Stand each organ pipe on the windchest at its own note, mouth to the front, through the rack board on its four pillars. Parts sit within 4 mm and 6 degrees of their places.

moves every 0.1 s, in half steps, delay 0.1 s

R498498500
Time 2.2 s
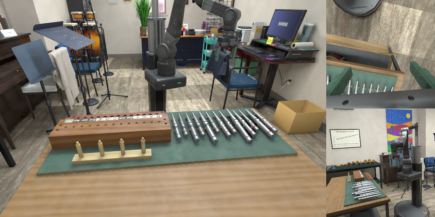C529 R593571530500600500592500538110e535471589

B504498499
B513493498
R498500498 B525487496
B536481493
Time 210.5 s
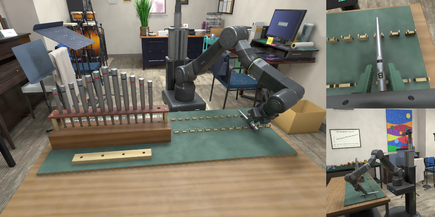C529 R610628446493579561599501510028e585533484

hold
R498498500
R498498500500500498479
hold
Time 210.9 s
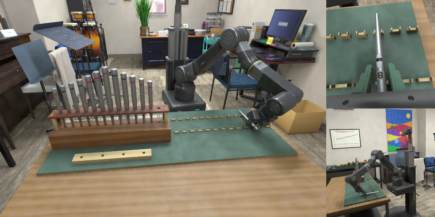C529 R610630446493579561599501510028e585534484

hold
hold
hold
hold
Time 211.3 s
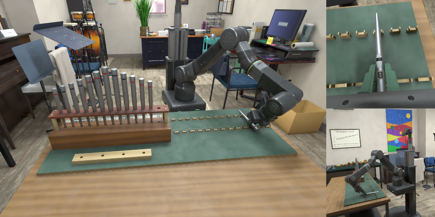C529 R610630446494579561599500510015e585534484

R498496502
R498482502
R496466500498500500500
R484454498494502499500
R467450496488502499500
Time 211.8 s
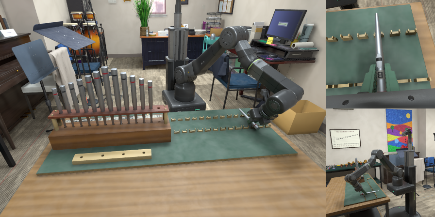C529 R610627446494579561599500510014e584532485

R447450493478502499500
R430452491469502498500
R420450488465502496500
R416448486463504497500
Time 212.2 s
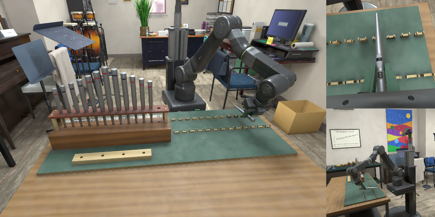C529 R600617444496588548600500509014e575520493

R414446487462504499500
R414446487462504499500
R413444485462504499500
R413444485462504499500
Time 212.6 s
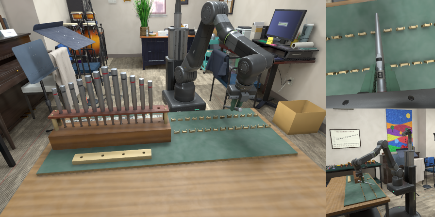C529 R582606441499597522600500506014e562506508

R414444487462502499500
R414444487462502499500
R414442487462504501500
R414442487462504501500
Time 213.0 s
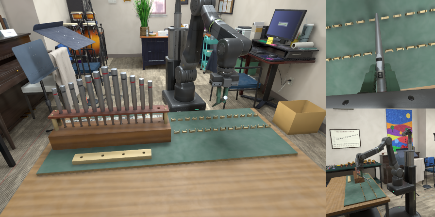C529 R564594437501600494600499504014e550498524

R413442485462504501500
R413440485462504501500
R414440487464504500500
R414440487462504501500
